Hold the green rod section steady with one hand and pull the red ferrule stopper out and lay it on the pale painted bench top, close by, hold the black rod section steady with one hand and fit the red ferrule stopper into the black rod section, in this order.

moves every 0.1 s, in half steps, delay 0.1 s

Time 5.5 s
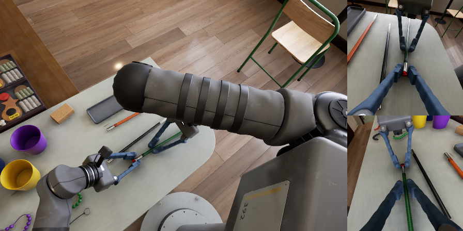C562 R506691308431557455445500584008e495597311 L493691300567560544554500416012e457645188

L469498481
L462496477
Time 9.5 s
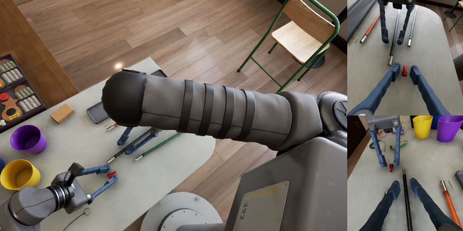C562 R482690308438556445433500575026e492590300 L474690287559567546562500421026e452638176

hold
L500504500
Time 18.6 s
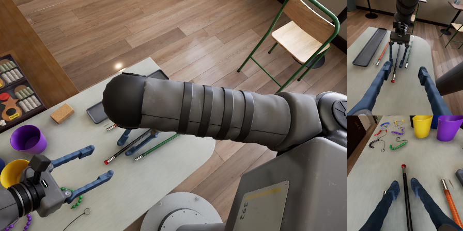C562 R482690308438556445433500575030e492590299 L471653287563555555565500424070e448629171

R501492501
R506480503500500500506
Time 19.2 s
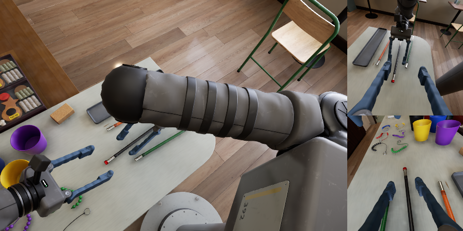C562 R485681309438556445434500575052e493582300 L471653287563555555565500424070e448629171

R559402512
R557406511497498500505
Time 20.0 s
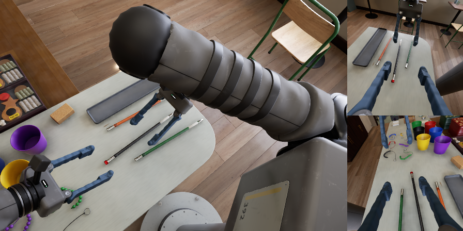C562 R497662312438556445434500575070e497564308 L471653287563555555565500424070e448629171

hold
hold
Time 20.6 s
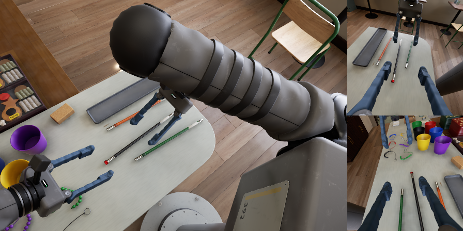C562 R497662312438556445433500575070e498564309 L471653287563555555565500424070e448629171

hold
hold
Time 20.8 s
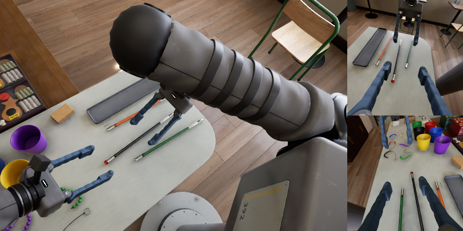C562 R497662312438556445433500575070e498564309 L471653287563555555565500424070e448629171

done
